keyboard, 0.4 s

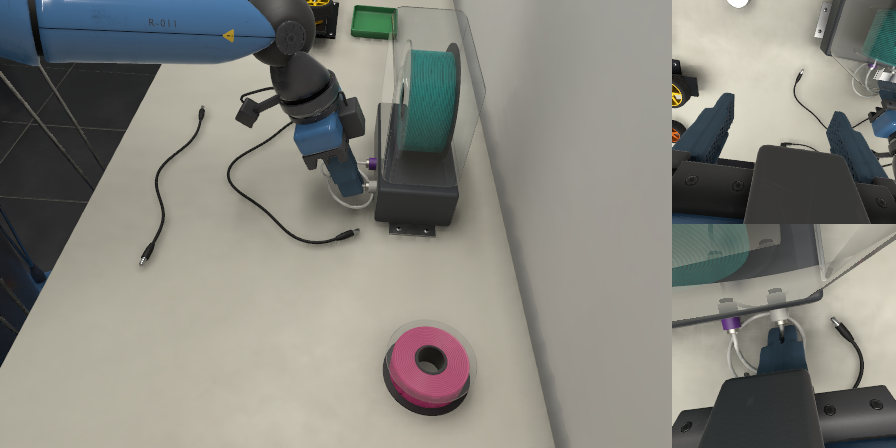R 41 461 499, 39 92 -2, -6 0 -100, 3. L 55 263 717, 0 100 0, -6 0 -100, 94. Camera 1297, 4 73 68, 100 -5 0

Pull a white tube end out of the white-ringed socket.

R> a5 w1 x3
